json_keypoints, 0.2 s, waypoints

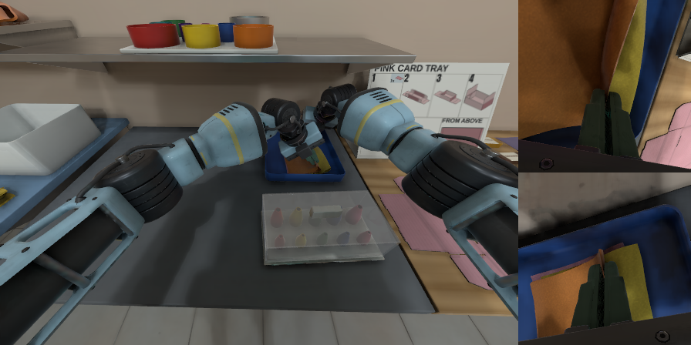R 825 -169 43, 60 15 -79, 2 -98 -17, 2. L 637 -157 45, 19 -58 -79, 3 -80 60, 3. Base. Head 2 44. Camera 216 2 393, 72 2 -70, 3 -100 0
{"right": {"points": [753.3, -187.3, 137.7, 824.9, -158.3, 45.2, 825.4, -180.4, 41.3]}, "left": {"points": [614.8, -87.0, 139.8, 637.5, -166.2, 51.8, 636.9, -148.1, 38.2]}, "base": [0.0, 0.0, 0.000], "head": [0.029, 0.770]}

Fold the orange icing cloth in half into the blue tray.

{"right": {"points": [753.4, -187.4, 135.5, 825.1, -159.9, 42.5, 825.6, -184.3, 38.9]}, "left": {"points": [614.5, -92.1, 137.5, 637.5, -171.6, 49.7, 636.9, -151.7, 35.0]}, "base": [0.0, 0.1, 0.000]}
